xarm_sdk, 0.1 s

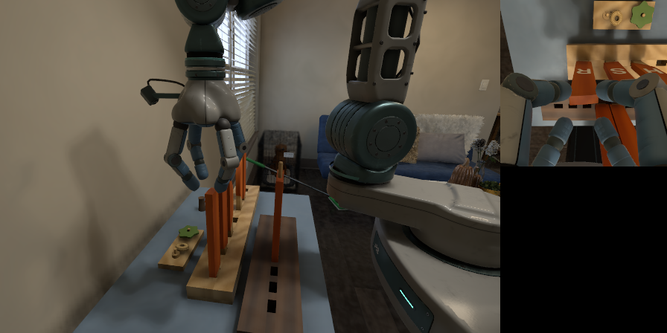R 478 -11 244, 0 0 -100, -74 -67 0, 44, tips 0 -31 158, 32 0 158, 0 31 157, -32 0 157. Base. Camera 374 371 405, 9 -94 -34, -100 -10 1
arm.set_servo_cartesian([478.2, -10.7, 244.4, 179.8, 0.1, -47.8])
arm.set_gripper_position(232)
arm.move_thumb(0.0, -31.5, 157.6)
arm.move_index(32.0, 0.0, 157.8)
arm.move_middle(0.0, 31.3, 157.2)
arm.move_ring(-31.7, 0.0, 157.5)
base.move(0.0, 0.0, 0.0)

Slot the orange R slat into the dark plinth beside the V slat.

arm.set_servo_cartesian([477.9, -11.6, 238.3, 179.9, 0.1, -47.8])
arm.set_gripper_position(233)
arm.move_thumb(0.0, -31.7, 157.3)
arm.move_index(31.8, 0.0, 157.9)
arm.move_middle(0.0, 31.9, 157.6)
arm.move_ring(-31.6, 0.0, 157.0)
base.move(0.3, 0.0, 0.0)
